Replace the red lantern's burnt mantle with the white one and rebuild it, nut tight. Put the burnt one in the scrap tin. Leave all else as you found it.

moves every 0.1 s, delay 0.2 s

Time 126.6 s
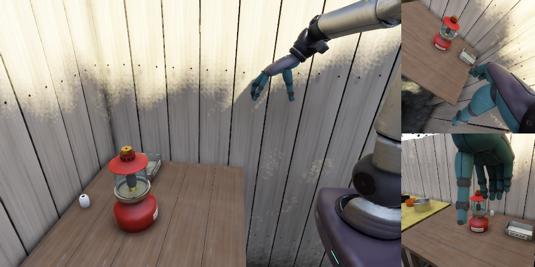C527 R559562439500600500400500509096t515488623i521606624m504606625r487607622l472604602e597490356

hold
R500497500
R500490500e500491500
R500481500e500482500
R501474500e500475499
R501473500e500474500
R501477499e500474500
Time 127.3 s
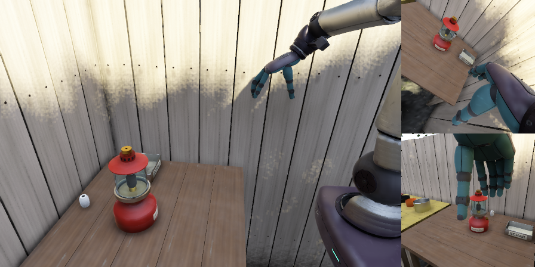C527 R559558439500600500400500509096t515488623i521606624m504606625r487607622l472604602e597485355

R500486499e500482501
hold
hold
R500499500
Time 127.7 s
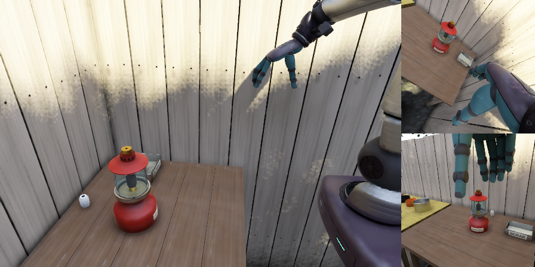C527 R559551439500600500400500509096t515488623i521606624m504606625r487607622l472604602e597478356

hold
hold
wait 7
Re496500500
hold
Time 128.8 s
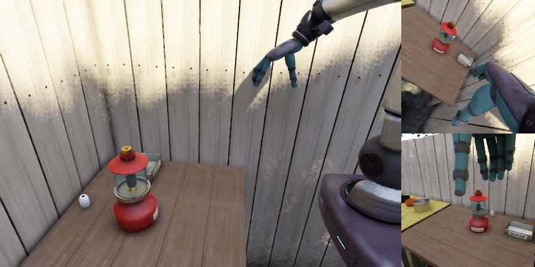C527 R559551439500600500400500509096t515488623i521606624m504606625r487607622l472604602e597478356

hold
R494501496500502503500t500510501i500490501m500489500r500489500l500492504
R487503492501505506500t500512501i500488501m500488500r500488500l500491505
R476505485502509510500t500514501i500487500m500488500r500489500
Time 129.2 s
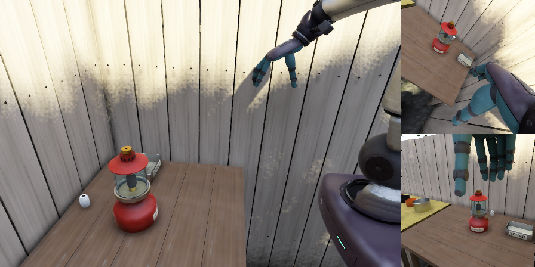C527 R559551439500600500400500509096t515488623i521605624m504606625r487606622l472604602e596478355

R467508480503513513500t500512500i500489500m500488500r500488500l501493503e527502475
R461510476504516515500t500512500i500488500m500488500r500488500l501491503
R459512475504517516500t500512500i500488500m500488500r500488500l501490502
R458513474504518515500t500511500i500488500m500488500r500488500l500487501
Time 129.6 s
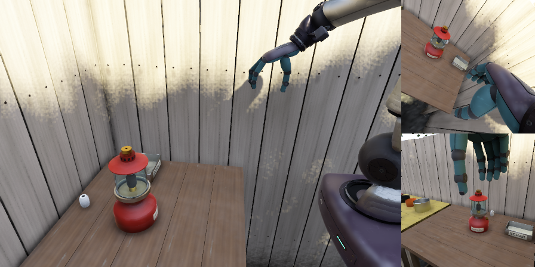C527 R550553434488599503403488520067t515506625i521588625m504589625r488589622l472593608e604479348

R458514474505519513500t500509500i500495500m500495500r500495500l500489500
R456515474505520511500t500502500i500495500m500495500r500495500l500497500
R455516473505521509500t500502500i500498500m500497500r500497500l500497500
R455517473504523507500t500503499i500497499m500498499
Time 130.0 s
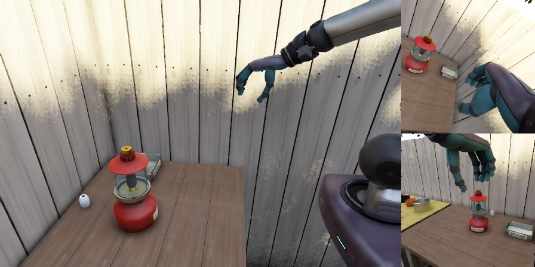C527 R534557425473595512413470539043t515518625i521576625m504577625r488577622l473578610e615481341

R454517473504523505500t501519496i500490498m500495499
R453517473502524502500t500506499i500497500m500498500
R452515473501524501500t501514497i500493499m500495499
R452516474498524498500t499490502i500506501m500502501
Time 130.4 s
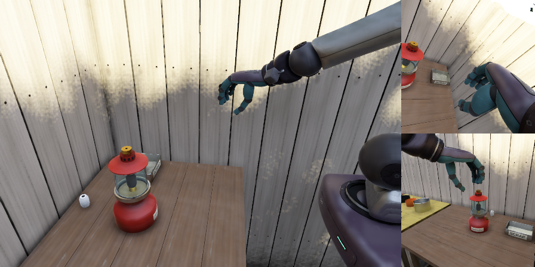C527 R518563416470592524429462559027t515528623i521568624m504572625r488574622l473576610e615481347

R452516474496523497500
R452515475494522495500m500503501
R453515476492521495500
R454514476489520494500
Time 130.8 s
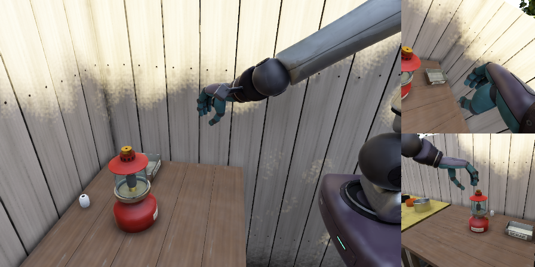C527 R502568407479594529448465577035t515522624i521572625m504573626r488574622l473576610e595479354

R455513477487520495500e439511504
R456510478486518495500
R457509478485517495500
R460507480485515496500
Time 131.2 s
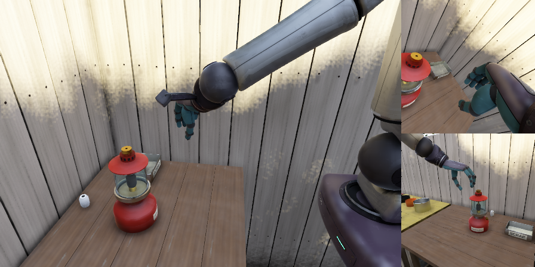C527 R486573398492598520467478592038t514520624i521573625m504573626r488574622l473576610e574482356

R465506483486513497500
R476503489490509499500
R486501494494505500500
R495500498497502500500
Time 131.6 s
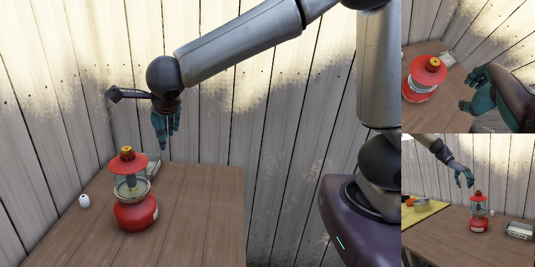C527 R472576390500600504483496598038t514520624i521573625m504573626r488574622l473576610e559488357

hold
hold
hold
hold
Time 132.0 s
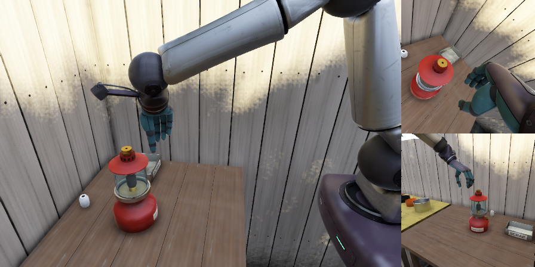C527 R470577389500600500486500599038t514520624i521573625m504573626r488574622l473576610e557488358

hold
R502499501
hold
R502498501
R502499501
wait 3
B504498500
B515494500
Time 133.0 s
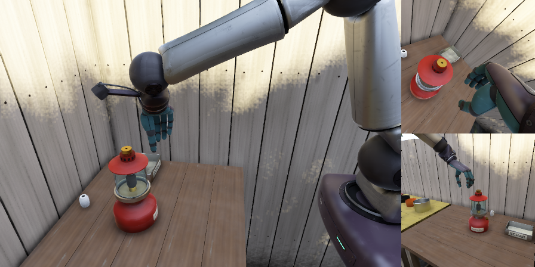C527 R470576389500600500486500599038t514520624i521573625m504573626r488574622l473576610e558488358

B530489500
B542484499
B546482499
B542484500
